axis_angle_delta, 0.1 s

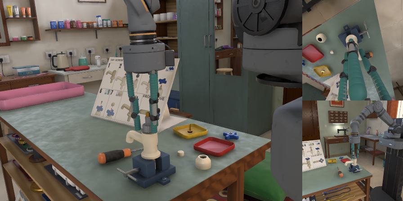R 530 25 145, 0 0 -100, -26 96 0, 41. Base. Camera 24 435 365, 75 -62 -24, -65 -76 -6

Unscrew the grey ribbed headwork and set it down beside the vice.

position: 0.0 0.0 0.0; rotation: 0.00 -0.04 1.00 0.3; gripper: 2.2
